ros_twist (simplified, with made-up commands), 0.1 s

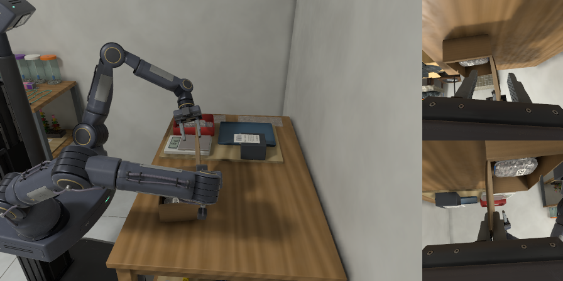R 582 -4 173, -29 83 -47, -95 -32 1, 2. L 475 273 162, 34 -68 -65, 94 26 22, 53. Base. Camera 791 -771 741, -19 85 -48, 98 22 0

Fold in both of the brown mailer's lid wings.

right_twist: {linear: {x: 0.000, y: 0.000, z: 0.000}, angular: {x: 0.00, y: 0.00, z: 0.00}}
right_gripper: {position: 0.000}
left_twist: {linear: {x: 0.094, y: 0.034, z: 0.019}, angular: {x: -0.51, y: 0.21, z: 0.44}}
left_gripper: {position: 0.053}
cmd_vel: {linear: {x: 0.000, y: 0.000}, angular: {z: 0.00}}
